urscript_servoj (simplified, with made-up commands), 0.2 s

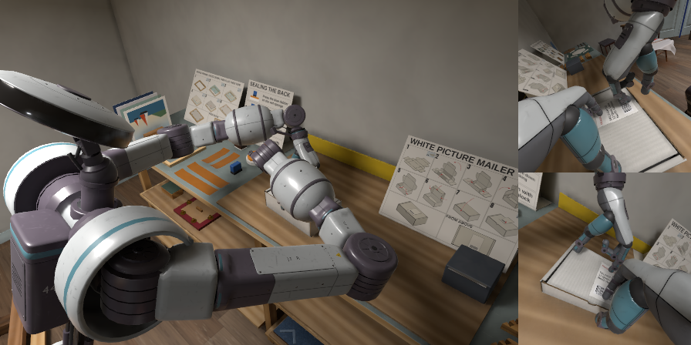R joints 92 30 -76 112 45 -99 86, 666 3 110, -14 2 -99, 97 -20 -14, 16, tips 21 32 154, 23 83 155, 9 54 92. L joints 94 26 -70 67 103 -84 -52, 782 53 107, -19 9 -98, 6 100 7, 68, tips 21 2 153, 21 -119 155, 9 -55 93. Torso joints 484. Base. Camera -41 -705 938, 52 64 -57, 73 -68 -9
right: servoj([1.5983, 0.5251, -1.3350, 1.9631, 0.7881, -1.7253, 1.4941])
right: rq_move(220)
right: set_thumb([0.021, 0.032, 0.154])
right: set_index([0.023, 0.083, 0.155])
right: set_middle([0.009, 0.054, 0.092])
left: servoj([1.6460, 0.4527, -1.2148, 1.1746, 1.7986, -1.4670, -0.9108])
left: rq_move(108)
left: set_thumb([0.021, 0.002, 0.153])
left: set_index([0.021, -0.119, 0.155])
left: set_middle([0.009, -0.055, 0.093])
set_torso([0.484])
set_base([0.000, 0.000, 0.0000])

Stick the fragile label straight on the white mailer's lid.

right: servoj([1.6103, 0.5218, -1.3207, 1.9599, 0.8067, -1.7393, 1.4860])
right: set_thumb([0.021, 0.032, 0.153])
left: servoj([1.6509, 0.4450, -1.2318, 1.1670, 1.7801, -1.4733, -0.9011])
left: rq_move(111)
left: set_index([0.021, -0.116, 0.156])
set_base([0.000, 0.000, 0.0002])
